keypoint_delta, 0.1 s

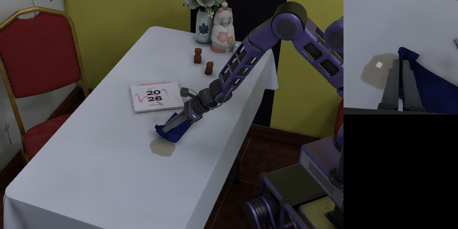R -34 1192 1443, -76 65 0, 1 1 100, 5. Camera 2003, -1 62 79, 100 1 0

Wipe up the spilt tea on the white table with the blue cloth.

R500527499499500504499500495
